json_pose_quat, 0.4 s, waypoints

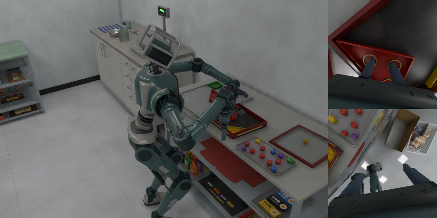R 298 -405 216, 0 -1 -100, -32 -95 1, 110. L 540 27 33, 0 0 -100, -49 -87 0, 40. Base. Camera -210 -1566 1118, 15 84 -52, 98 -20 -5
{"right": {"position": [0.298, -0.405, 0.216], "rotation": [0.003, 0.987, -0.163, 0.000], "gripper": 0.110}, "left": {"position": [0.540, 0.027, 0.033], "rotation": [0.001, -0.967, 0.255, 0.000], "gripper": 0.040}, "base": [0.000, 0.000, 0.000]}

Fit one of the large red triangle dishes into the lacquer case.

{"left": {"position": [0.541, 0.028, 0.025], "rotation": [0.001, -0.967, 0.254, 0.000], "gripper": 0.034}}
